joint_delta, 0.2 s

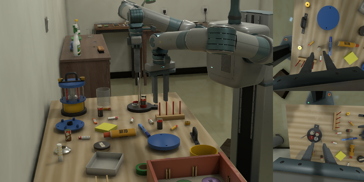R joints 117 44 -99 120 -68 89 -79, 490 -199 223, -1 0 -100, 46 89 0, 37. L joints 107 25 -101 114 103 -82 -6, 514 60 140, 0 1 -100, 100 -4 0, 40. Torso joints 619. Base. Camera 1364 1465 688, -44 -85 -30, -88 47 -3

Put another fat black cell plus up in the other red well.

R450477479382444492405500 L460500470504444535557503 B500500500
